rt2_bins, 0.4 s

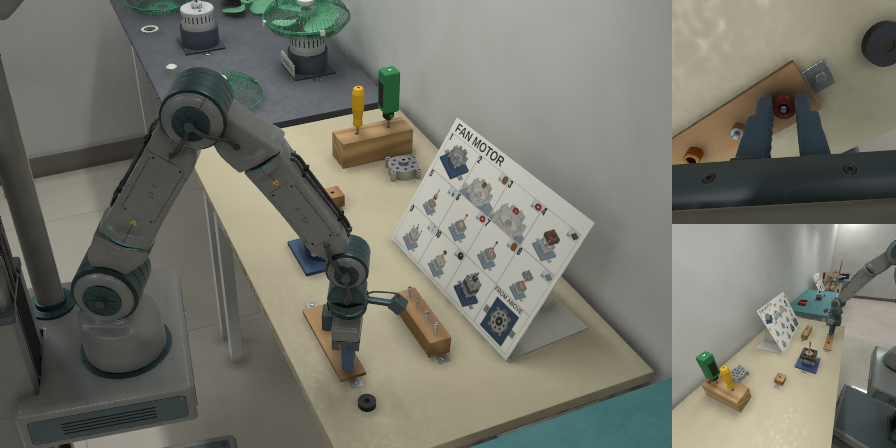R 447 -126 29, 0 0 -100, -34 -94 0, 18. Base. Camera 184 -1167 1112, 18 79 -59, 97 -23 -1

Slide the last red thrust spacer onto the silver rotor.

0 128 136 154 128 128 128 255 128 128 128
